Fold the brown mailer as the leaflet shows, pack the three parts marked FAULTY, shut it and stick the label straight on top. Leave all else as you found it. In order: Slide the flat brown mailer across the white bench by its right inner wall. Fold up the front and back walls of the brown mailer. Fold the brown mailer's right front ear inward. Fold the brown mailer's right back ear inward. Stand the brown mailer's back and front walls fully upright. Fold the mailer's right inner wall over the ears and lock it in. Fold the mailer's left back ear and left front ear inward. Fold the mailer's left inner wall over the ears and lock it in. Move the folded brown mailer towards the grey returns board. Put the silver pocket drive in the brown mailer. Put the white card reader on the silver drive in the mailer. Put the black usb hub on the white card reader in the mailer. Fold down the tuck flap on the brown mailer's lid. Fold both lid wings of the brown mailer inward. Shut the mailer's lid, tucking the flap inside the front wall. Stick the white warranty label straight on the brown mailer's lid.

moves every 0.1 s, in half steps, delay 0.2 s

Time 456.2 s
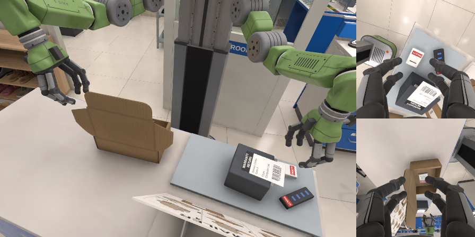C543 R434597373538591487534499594040t518472646i518528646m482528647r482472647e452558444 L600618346500600500505500400057t518536646i518464646m482463647r482537646e580572418

L501500503498540499500
L501508503498534499500
L501524503499524502500
L501540503499514502500
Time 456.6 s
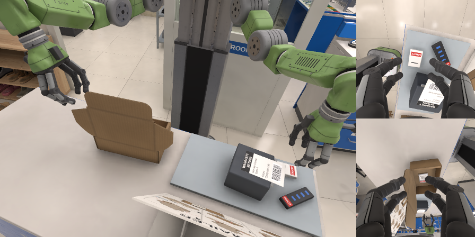C543 R434597373538591487534499594040t518472646i518528646m482528647r482472647e452558444 L600619346500600500476500403057t518536646i518464646m482463647r482537646e580571419

L501548503
L499550502
L499550502
L499550502
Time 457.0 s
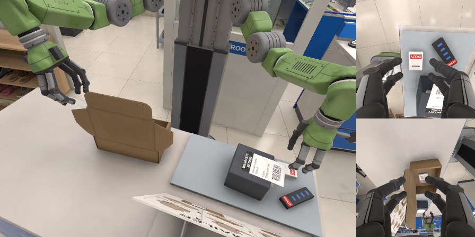C543 R434597373538591487534499594040t518472646i518528646m482528647r482472647e452558444 L600629346500600500467500405057t518536646i518464646m482463647r482537646e580575420

L501548503
L501538503
L501518503
hold
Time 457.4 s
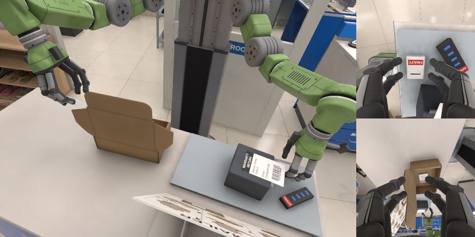C543 R434597373538591487534499594040t518472646i518528646m482528647r482472647e452558444 L600639346500600500468500405057t518536646i518464646m482463647r482537646e580578420

L499498502
hold
Lt500495500i500505500m500505500r500495500
hold
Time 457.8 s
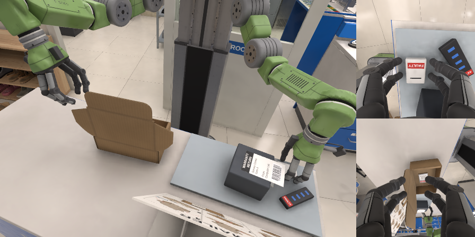C543 R434597373538591487534499594040t518472646i518528646m482528647r482472647e452558444 L600639346500600500468500405057t518536646i518464646m482463647r482537646e580578420

Lt500495500i500505500m500505500r500495500
Lt500495500i500505500m500505500r500495500
Lt500495500i500505500m500505500r500495500
Lt500495500i500505500m500505500r500495500
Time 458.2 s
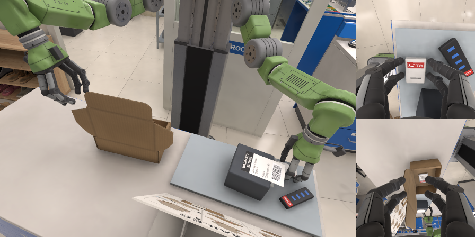C543 R434597373538591487534499594040t518472646i518528646m482528647r482472647e452558444 L600639345500600500468500405045t518530647i518469647m482469647r482531647e580578420

Lt500501500i500499500m500501500r500499500
Lt500495498i500508498m500508498r500493498
Lt500489497i500516496m500515496r500485496
Lt500485496i500522494m500521494r500479494
hold
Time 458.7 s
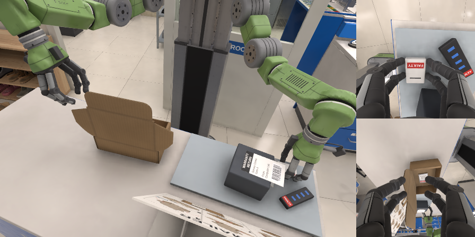C543 R434597373538591487534499594040t518472646i518528646m482528647r482472647e452558444 L600639346500600500468500405040t518528646i518472646m482472646r482528646e580578420

Li500520494
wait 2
L501466503
L501432503501500498500
L496404503501498498500
L487396507502494501500
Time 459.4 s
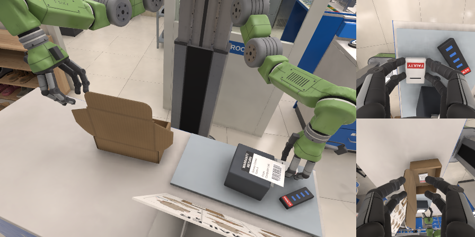C543 R434597373538591487534499594040t518472646i518528646m482528647r482472647e452558444 L600631346500600500468500405039t518527646i518472646m482472646r482528646e580576420

L461412513502482501500
L432440520500470500500
L413470525500464500500
L409488525502462501500
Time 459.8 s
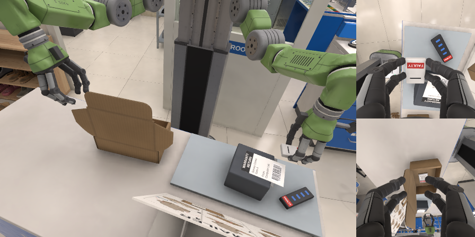C543 R434597373538591487534499594040t518472646i518528646m482528647r482472647e452558444 L593616348500600499479500402039t518527646i518472646m482472646r482528646e577571422

L408500527502460501500
L410500526502460501500
L409500528501460503500
L410500526501460503500
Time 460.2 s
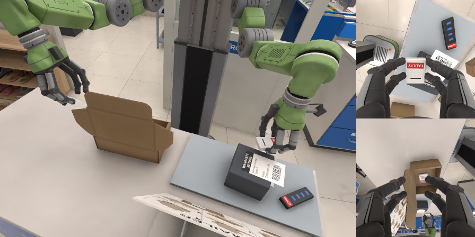C543 R434597373538591487534499594040t518472646i518528646m482528647r482472647e452558444 L574615353501600500507500400039t518527646i518472646m482472646r482528646e572574427

L410500526500460500500
L410498526500460500500
L410498526501460503500
L410500526501460503500
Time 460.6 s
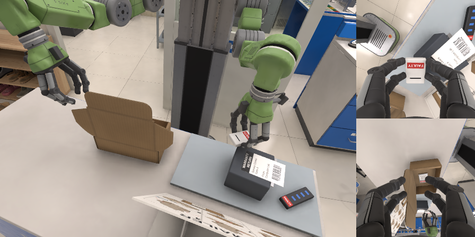C543 R434597374538591487534499594040t518472646i518528646m482528647r482472647e452558444 L555615358501600500536499407039t518527646i518472646m482472646r482528646e568576430

L410498526501460503500
L412498527499460502500
L410498526500460500500
L409500525502462501500
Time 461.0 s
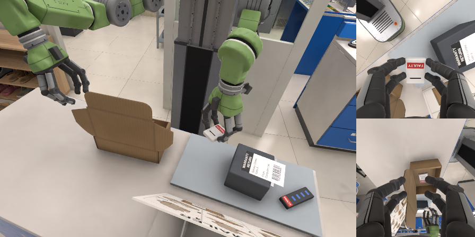C543 R434597373538591487534499594040t518472646i518528646m482528647r482472647e452558444 L536615363500600500561499421039t518527646i518472646m482472646r482528646e563579430

L404502525501462503500
L399504526499462502500
L392504525499464502500
L391504524501466503500
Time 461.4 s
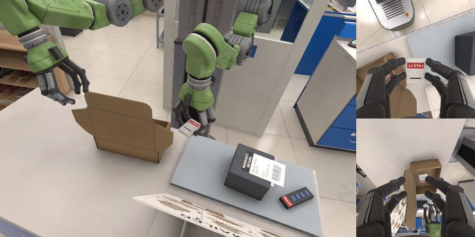C543 R433597374538591487534499594040t518472646i518528646m482528647r482472647e452558444 L513616368501600500582499443039t518527646i518472646m482472646r482528646e556581427

L391506524501466503500
L391508524499468502500
L394514522499470502500
L403524519501472503500
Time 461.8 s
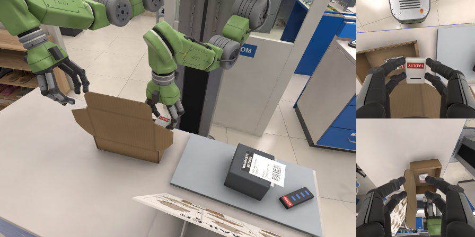C543 R433597374538591487534499594040t518472646i518528646m482528647r482472647e452558444 L489618373501600500593499464039t518527646i518472646m482472646r482528646e544582423

L434548512501480503500
L468570500499490502500
L493576496
L503568495
